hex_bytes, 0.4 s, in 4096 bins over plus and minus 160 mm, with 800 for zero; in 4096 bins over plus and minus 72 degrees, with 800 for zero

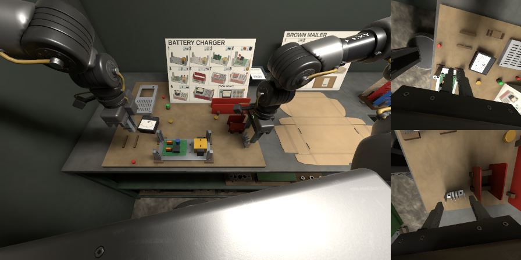R 224 457 304, 0 100 0, -9 0 100, 62. L -222 378 279, 0 100 0, 1 0 100, 13. Base. Head -11 55. Camera 545, 0 82 57, 100 0 0

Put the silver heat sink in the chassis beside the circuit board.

8087E49A180080080F704800800800800800800E3A800800800800800
